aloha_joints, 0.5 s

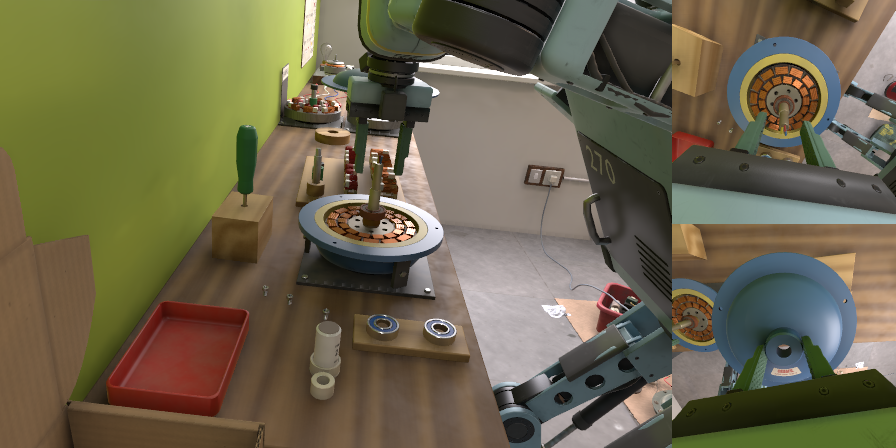R joints 152 60 -99 111 -68 102 43, 440 -306 273, 0 0 -100, 16 -99 -1, 49. L joints 135 9 -97 97 -75 83 5, 439 -32 160, 0 -1 -100, -99 -14 0, 48. Torso joints 375. Base. Camera 484 689 387, 1 -91 -42, -99 -5 9
[2.365, 0.156, -1.695, 1.701, -1.306, 1.448, 0.084, 0.44, 2.646, 1.043, -1.721, 1.933, -1.180, 1.784, 0.747, 0.44, 0.375, 0.000, 0.000, 0.000]

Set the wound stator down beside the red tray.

[2.290, 0.150, -1.754, 1.720, -1.392, 1.381, 0.108, 0.44, 2.648, 1.042, -1.719, 1.931, -1.177, 1.786, 0.748, 0.35, 0.375, 0.000, 0.000, 0.000]
